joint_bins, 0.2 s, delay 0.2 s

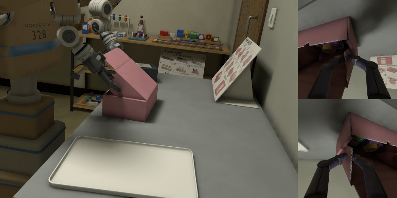R joints 120 13 -119 138 -62 -42 103, 409 -105 889, 65 26 -71, -32 95 6, 0, tips 0 -8 145, 0 6 145. L joints 118 16 -117 138 -64 -42 101, 410 113 886, 65 -26 -72, 31 95 -6, 0, tips 0 10 145, 0 -6 146. Torso joints 406. Base. Camera 641 -1088 1212, -11 94 -33, 98 15 10

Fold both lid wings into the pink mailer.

128 128 128 128 128 128 128 16 128 123 128 128 133 129 128 128 128 128 128 128 128 0 128 127 128 128 130 127 128 128 128 128
